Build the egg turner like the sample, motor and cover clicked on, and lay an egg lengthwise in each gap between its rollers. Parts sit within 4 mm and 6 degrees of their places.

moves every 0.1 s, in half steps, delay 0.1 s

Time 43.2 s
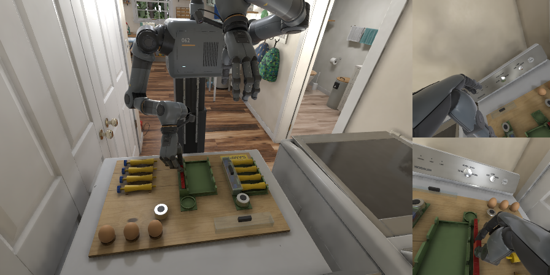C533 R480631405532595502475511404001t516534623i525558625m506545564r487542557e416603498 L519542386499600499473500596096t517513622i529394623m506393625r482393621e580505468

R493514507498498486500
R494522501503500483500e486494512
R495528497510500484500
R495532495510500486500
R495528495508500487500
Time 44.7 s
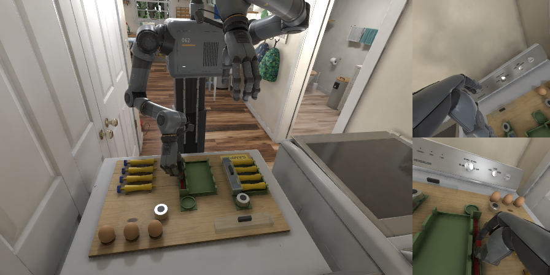C533 R480641405529596502476509403001t516534623i524558625m506545563r486543556e416603500 L519542386499600499473500596096t517513622i529394623m506393625r482393621e580505468

hold
hold
Rt502507498i499493497
Rt501502499i500498499
Rt500499500i500501500
Rt500499500i500501500
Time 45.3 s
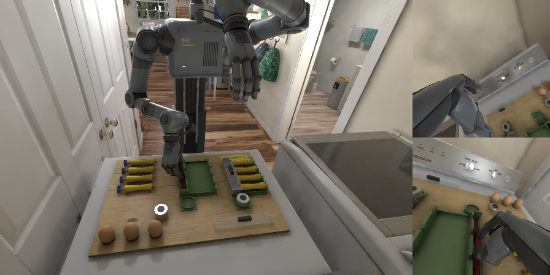C533 R480641405526596501476508403003t516533623i525559624m506545563r486543556e416603499 L519542386499600499473500596096t517513622i529394623m506393625r482393621e580505468

Rt500498500i500502500
Rt500498500i500502500
Rt501494500i501507500m500500502r500499502
Rm500500506r500499505
Rm500499508r500499505
Rm500499507r500499505
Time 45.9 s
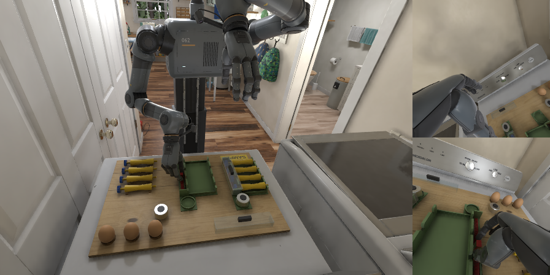C533 R480641405526596501475508403011t517527623i525565625m506544565r487542558e416603499 L519542386499600499473500596096t517513622i529394623m506393625r482393621e580505468

R500496500m500500505r500499505
R500482500m500500504r500499505
R500464500r500499504
R500452500
R500452500
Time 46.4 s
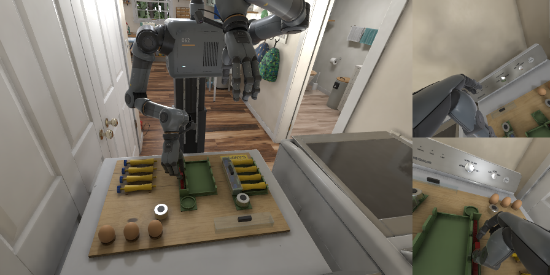C533 R480637405527596501475508403013t517526623i525567625m506544574r487541566e417603499 L519542386499600499473500596096t517513622i529394623m506393625r482393621e580505468

R500468500
hold
hold
hold
Rt500499501i500503501m500500501
Rt500491502i501512503m500501512
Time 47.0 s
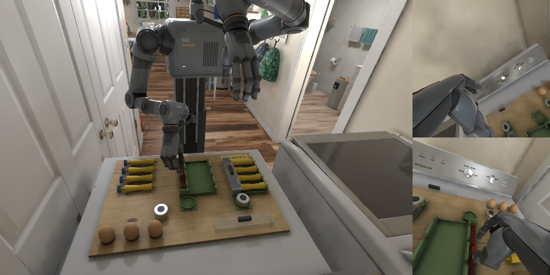C533 R480631405526596501475508403013t517526623i525567625m506544575r487540567e417603498 L519542386499600499473500596096t517513622i529394623m506393625r482393621e580505468

Rt500478502i502526502m500514533
Rt500468499i503530499m500542546
Rt500470497i503527496m500555537
Rm500545518
Rm500529502
